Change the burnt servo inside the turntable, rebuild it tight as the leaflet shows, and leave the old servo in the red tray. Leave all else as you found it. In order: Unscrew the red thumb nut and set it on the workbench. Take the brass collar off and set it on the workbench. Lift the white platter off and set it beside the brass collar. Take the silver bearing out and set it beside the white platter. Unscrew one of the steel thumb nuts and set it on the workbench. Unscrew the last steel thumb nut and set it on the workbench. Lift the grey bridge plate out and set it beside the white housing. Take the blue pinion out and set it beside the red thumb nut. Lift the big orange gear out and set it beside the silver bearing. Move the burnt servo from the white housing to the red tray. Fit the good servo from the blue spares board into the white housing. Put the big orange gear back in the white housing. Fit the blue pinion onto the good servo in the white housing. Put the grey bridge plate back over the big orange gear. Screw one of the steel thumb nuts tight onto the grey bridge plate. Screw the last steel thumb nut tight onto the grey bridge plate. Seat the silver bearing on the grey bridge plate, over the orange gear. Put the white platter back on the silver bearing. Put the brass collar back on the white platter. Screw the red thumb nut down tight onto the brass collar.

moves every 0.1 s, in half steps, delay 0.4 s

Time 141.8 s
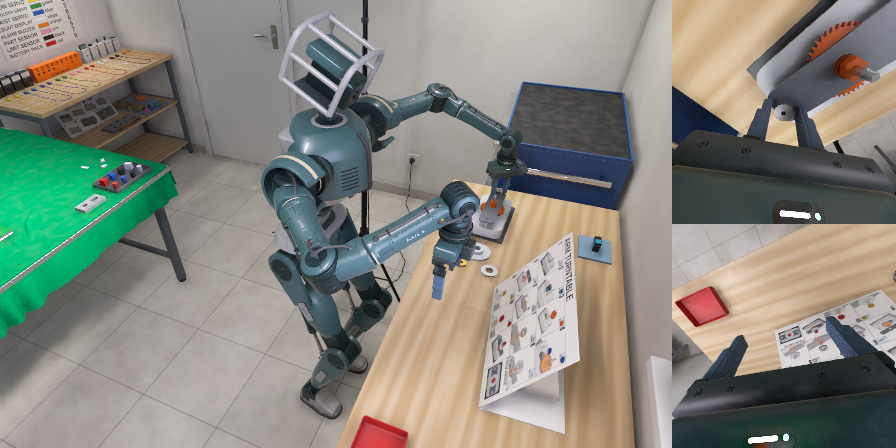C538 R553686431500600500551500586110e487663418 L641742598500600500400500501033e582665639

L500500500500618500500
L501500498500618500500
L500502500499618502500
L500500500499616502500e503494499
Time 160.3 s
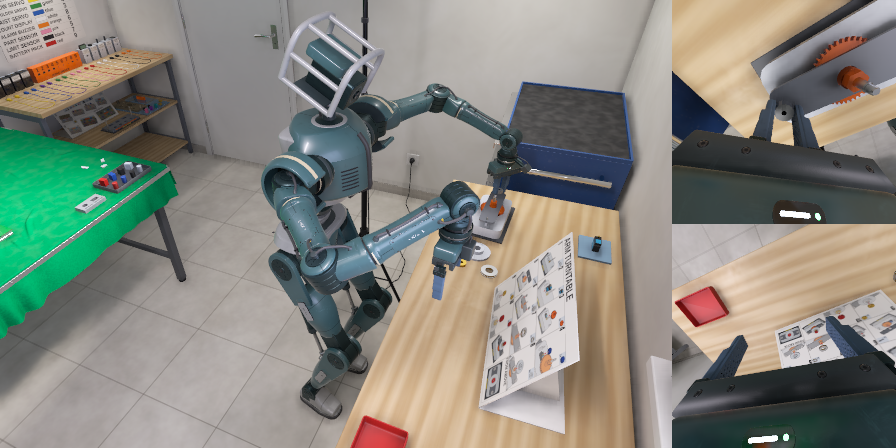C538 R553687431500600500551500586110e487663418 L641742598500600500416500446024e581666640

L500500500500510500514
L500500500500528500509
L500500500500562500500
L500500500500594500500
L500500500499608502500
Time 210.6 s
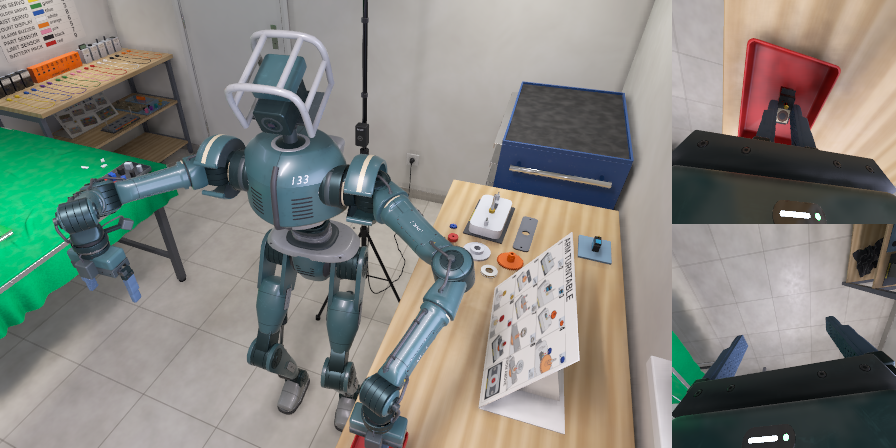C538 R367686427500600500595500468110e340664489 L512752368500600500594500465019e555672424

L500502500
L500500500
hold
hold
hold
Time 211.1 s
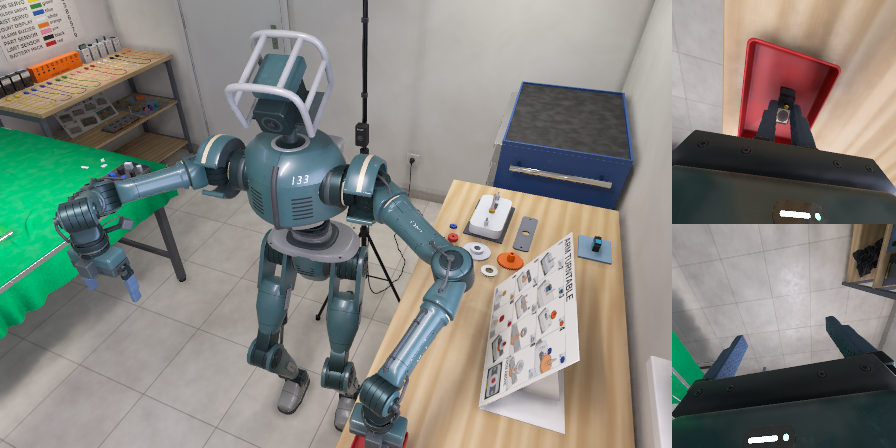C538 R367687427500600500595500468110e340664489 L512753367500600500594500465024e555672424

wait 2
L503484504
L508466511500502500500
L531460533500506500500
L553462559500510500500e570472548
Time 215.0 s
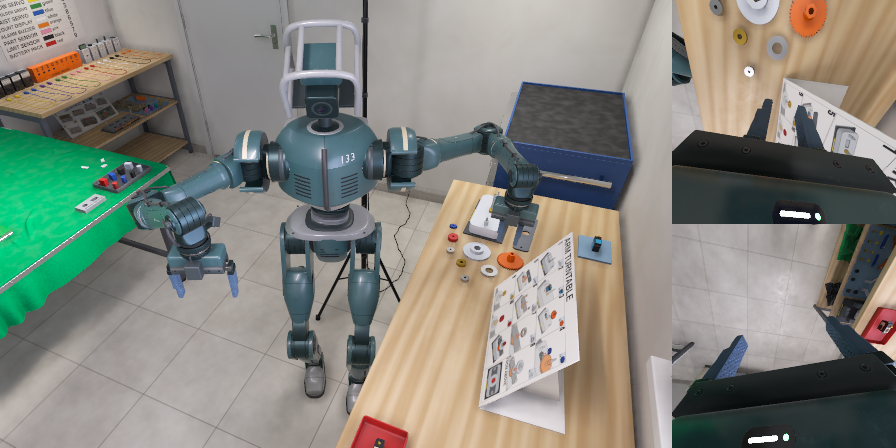C538 R429687426500600500600500504110e382664474 L617714506500600500592500461033e611671580

B495502509
hold
hold
hold
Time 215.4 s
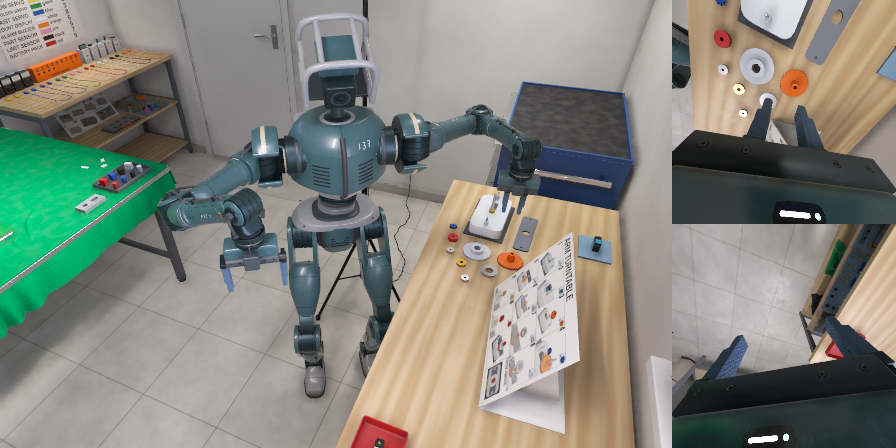C538 R450686431499600500599500516110e397664473 L626714533500600500596500472033e611671606

hold
hold
hold
R500502500 L500502500
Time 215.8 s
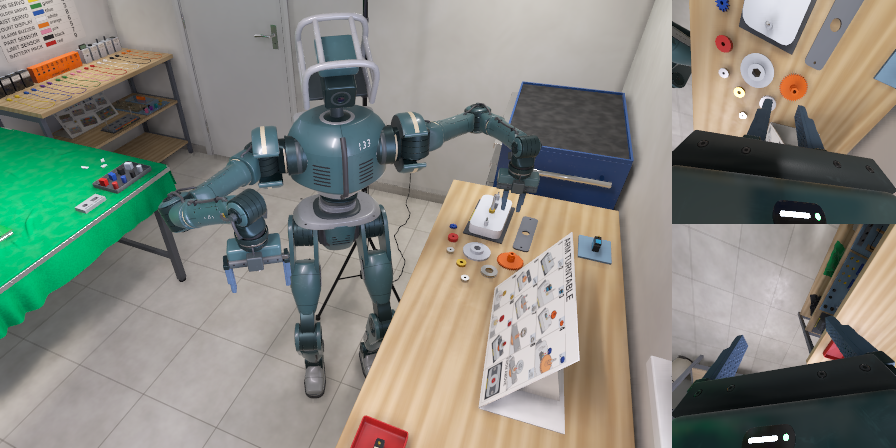C538 R449687430500600500599500516110e397664472 L626713533500600500596500472033e611671606

R500510500e500510500 L500510500e500510500
R500526500e500526500 L500526500e500528500
R500542500e500540500 L500542500e500538500
R500552500e499548502 L500552500e499544502
R500552500e497550501 L500552500e499544502
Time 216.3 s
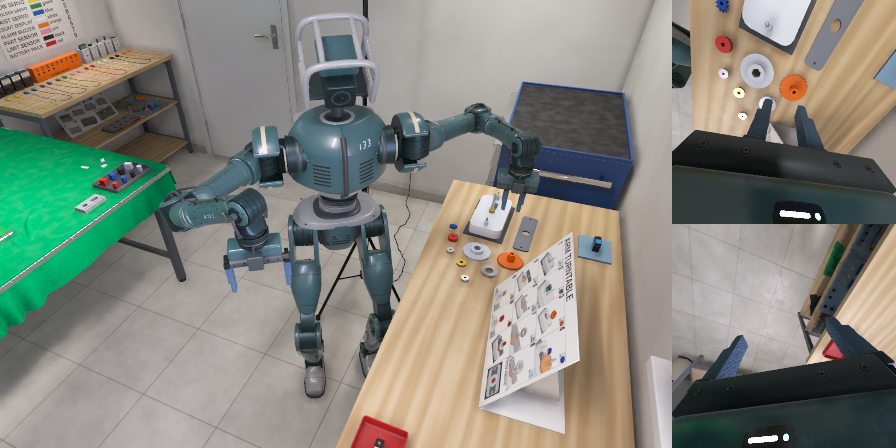C538 R449687430500600500599500516110e397664472 L626714533500600500596500473033e611671606

R500550500e500548500 L500548500e500546500
R500542500e500542500 L500542500e500546500
R500530500e503536499 L500532500e501542498
R500512500e504520497 L500514500e502526496
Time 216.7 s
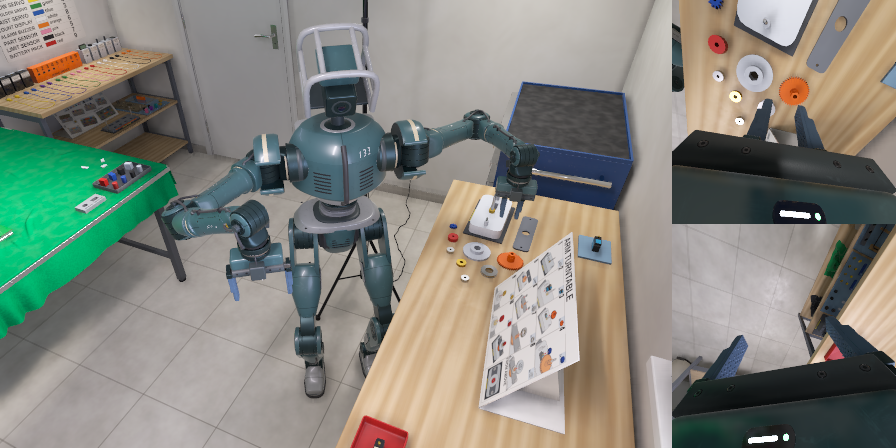C538 R449697430500600500599500516110e397675473 L626724533500600500596500473033e611681606

hold
hold
R500502500
hold
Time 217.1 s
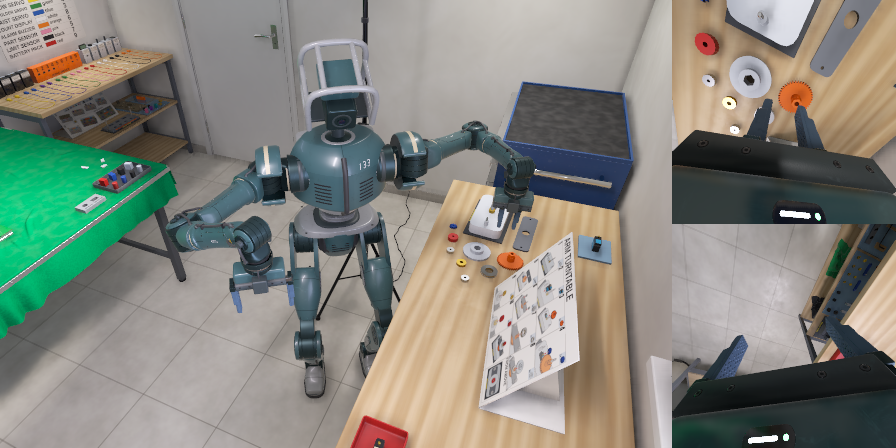C538 R449705430500600500599500516110e397682472 L626732533500600500596500473033e611689606

L502500501500500500517
L517502502
L539504501499502497500
L566508501498504495500
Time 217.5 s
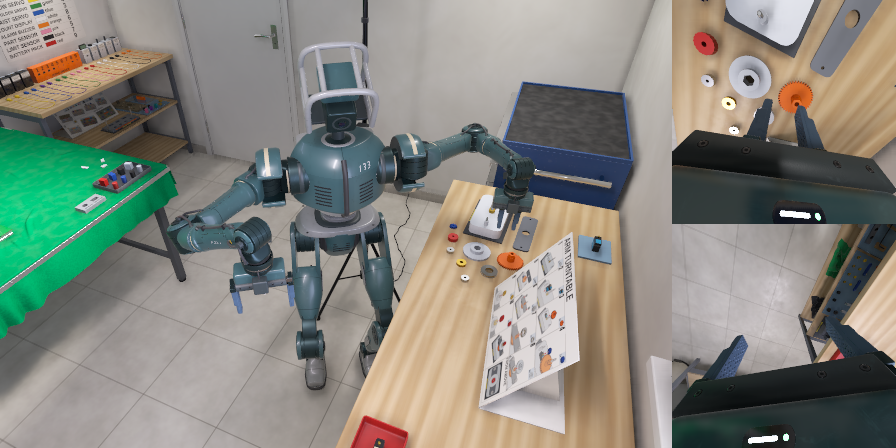C538 R449705430500600500599500516110e397682472 L626732533500600500596500473033e611689606

L586510502498504495500e511498487
L596510504499506493500e512504484
L598510503497506492500
L598510503497504492500
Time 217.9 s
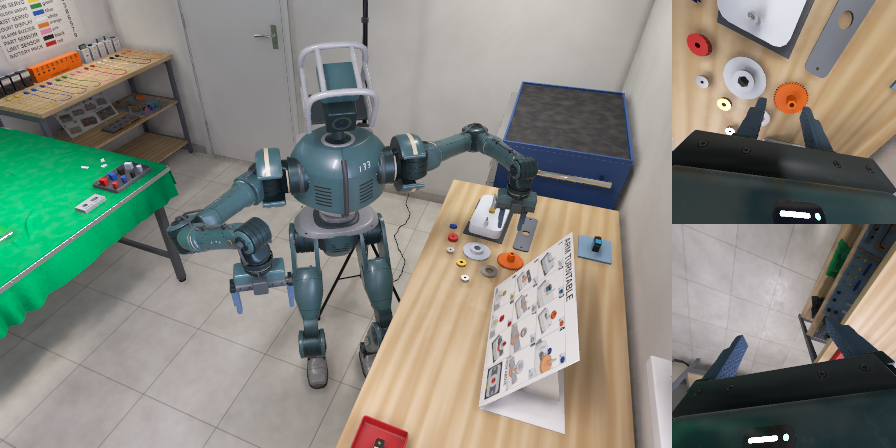C538 R449705430500600500599500516110e397682472 L630732533501600500596499472050e611689605

L598510503499504493500
L600510504499506493500
L598512503497506492500e522500464
L598510503497504492500e522504460
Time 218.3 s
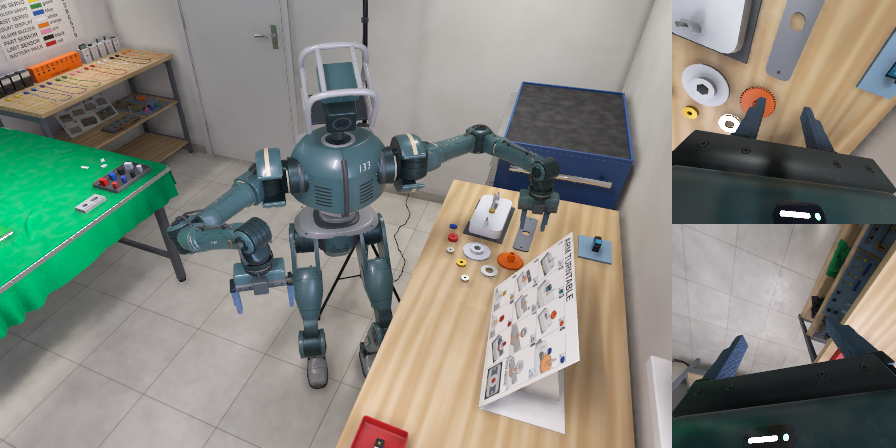C538 R449705430500600500599500516110e397682472 L652734534506600498595494468050e615688601

L597508503497504492500
L597510503497506492500
L598512503497506492500
L590510502497504492500
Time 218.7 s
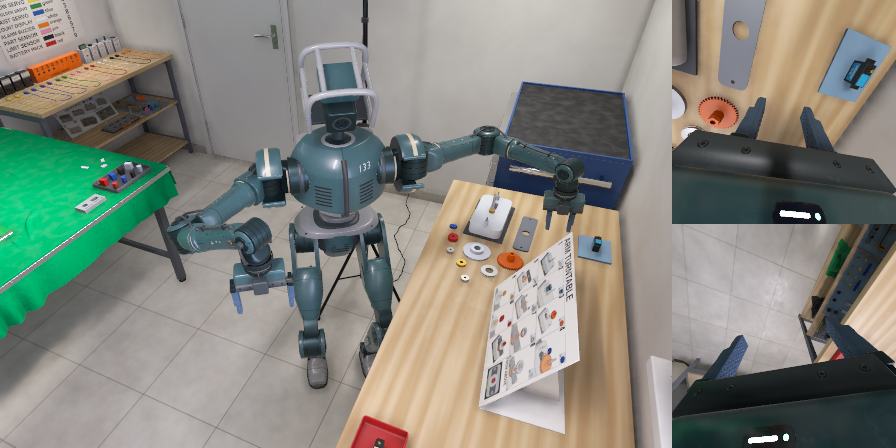C538 R449705430500600500599500516110e397682472 L674737535510599496593489465050e620687592

L578512500499504493500
L550514498
L525518499
L509512500499500497500
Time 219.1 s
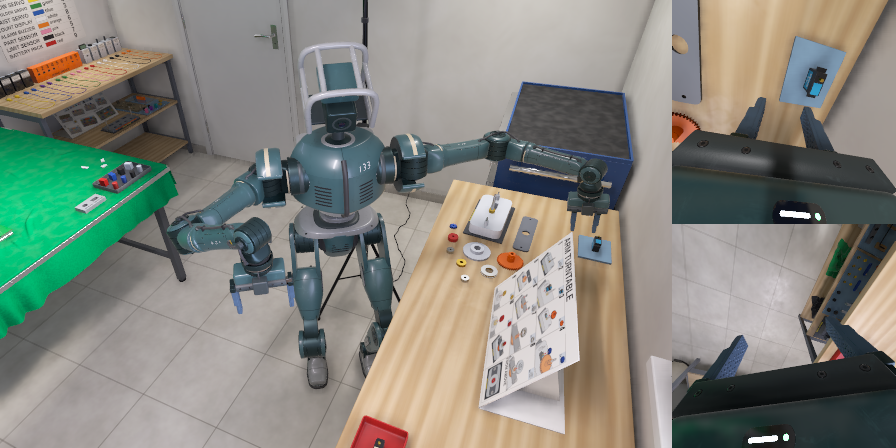C538 R449705430500600500599500516110e397682472 L695739535514599493591484462050e625685579

L504504500
hold
hold
hold
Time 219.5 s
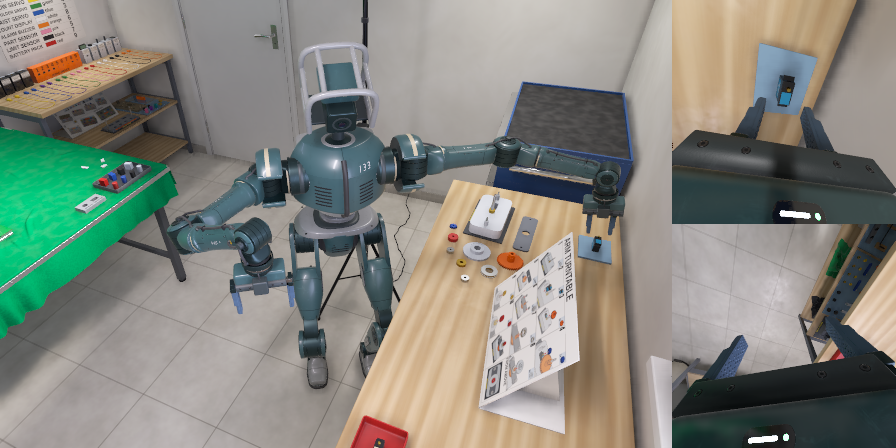C538 R449705430500600500599500516110e397682472 L704742536517598493590482460050e627685572

hold
hold
hold
L498502499
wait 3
L500512504502502505500
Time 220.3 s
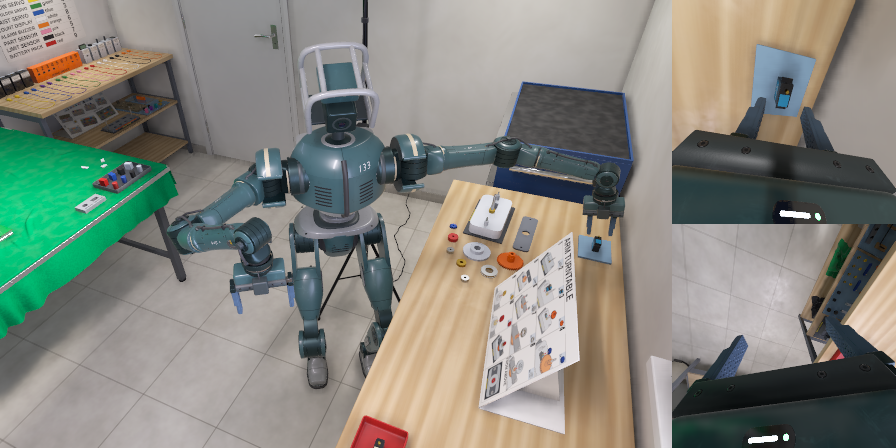C538 R449705430500600500599500516110e397682472 L705743535517598493590481460050e627685572

L501526507503502508500
L503534504502502505500
L504538502503502504500
L503530499
L503518499500500500500
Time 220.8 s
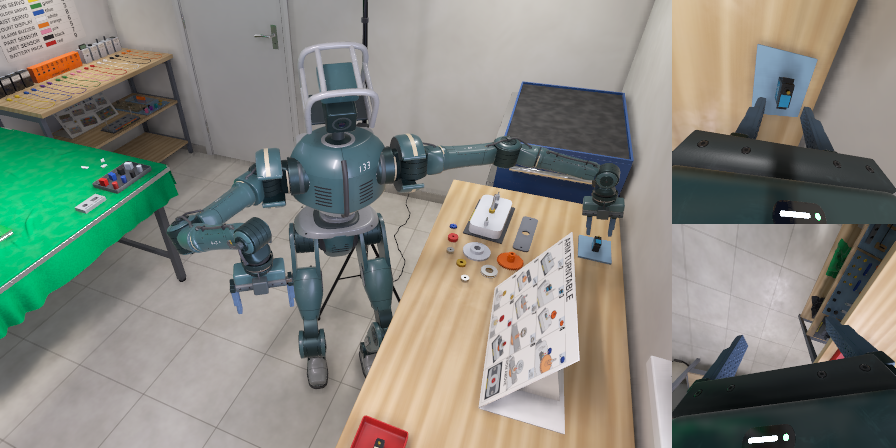C538 R449705430500600500599500516110e397682472 L705745536515599493590484460050e628685569

hold
hold
hold
L501500498500500500460
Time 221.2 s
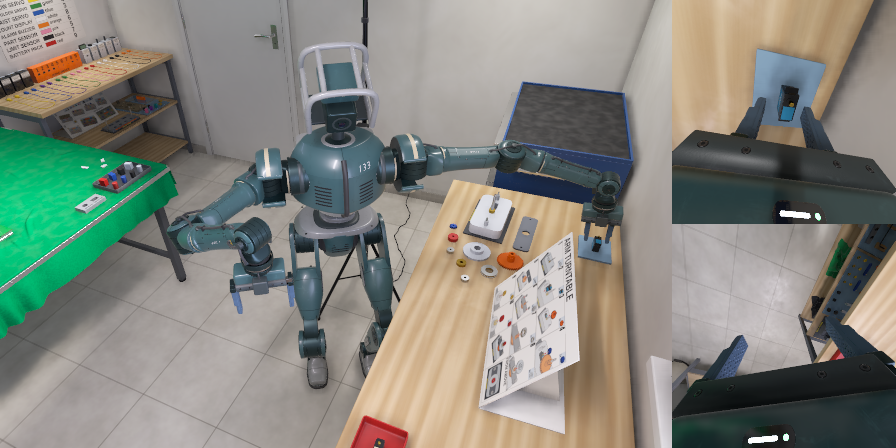C538 R449705430500600500599500516110e397682472 L705751536512599495590486459050e628685564

L500500500500500500460
L500500500500500500460
L500500500500500500461
hold
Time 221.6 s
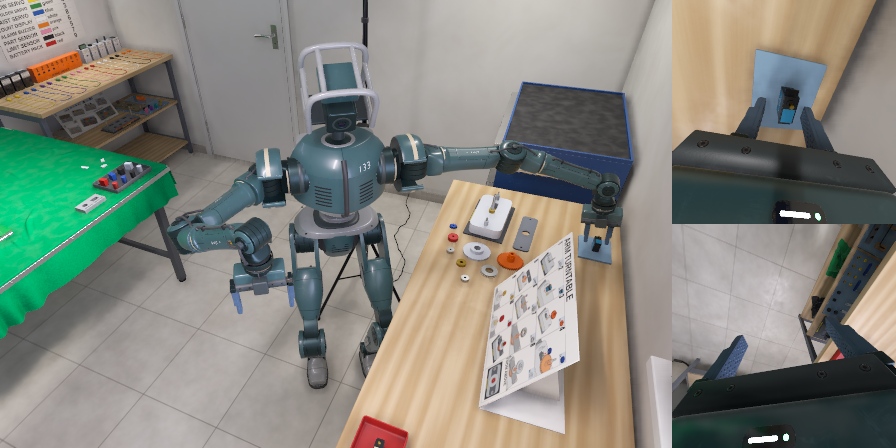C538 R449705430500600500599500516110e397682472 L705752536513599494590486459048e628685564

hold
hold
hold
hold
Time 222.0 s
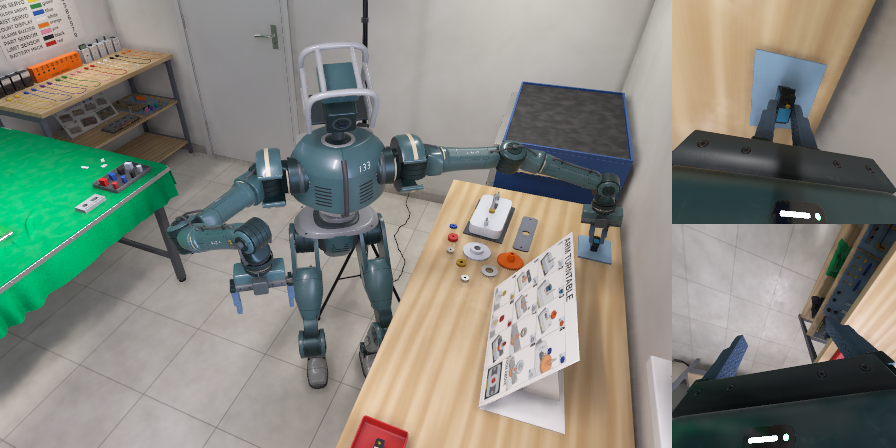C538 R449705430500600500599500516110e397682472 L705752536513599494590486459020e628685564

hold
L497490501
L492474503
L477456511499500502500
L461442517
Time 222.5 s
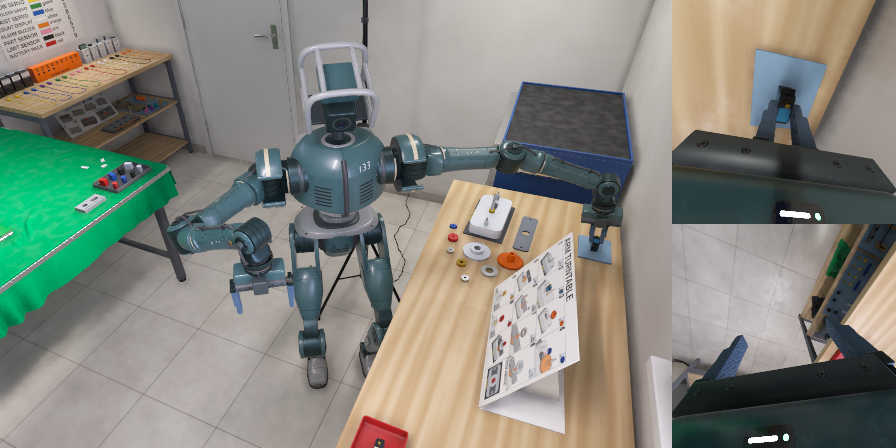C538 R449705430500600500599500516110e397682472 L705752536513599494590486459019e628685564

L446440525e480512586
L437448529501500503500e473516583
L434452530
L435454528503500504500
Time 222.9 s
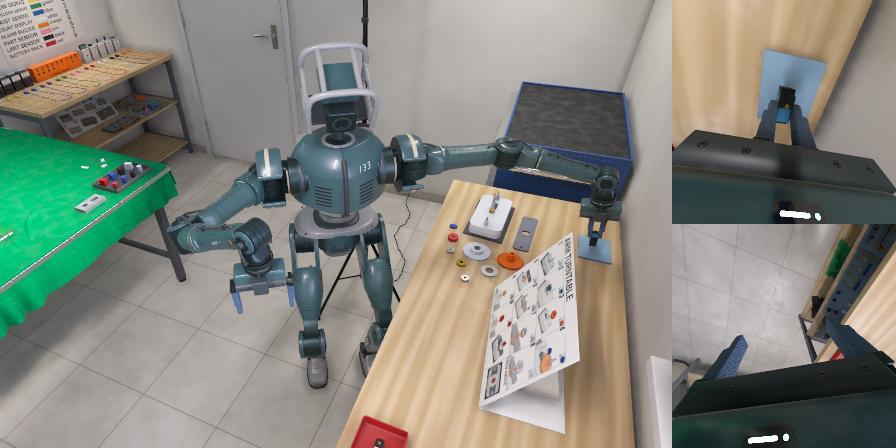C538 R449705430500600500599500516110e397682472 L700743538512599494590486458019e626685575

L438460528
L447468523500500504500
L464478514500500504500
L479488507
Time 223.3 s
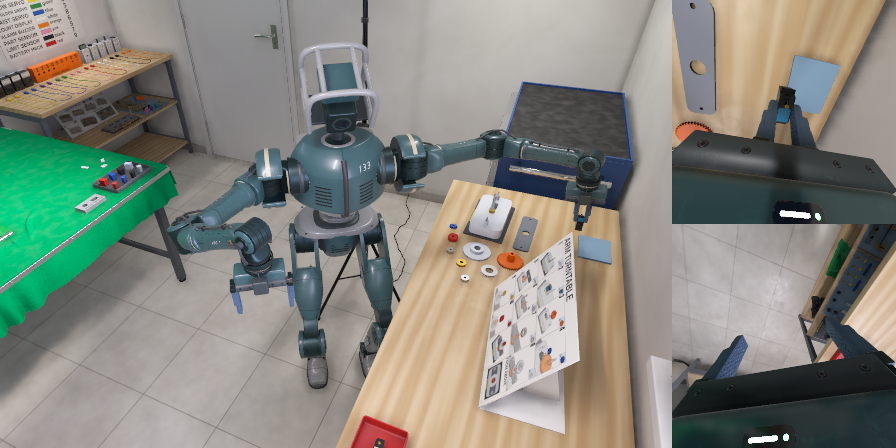C538 R449705430500600500599500516110e397682472 L688733544512599495590487458019e622687589

L489494504
hold
hold
hold
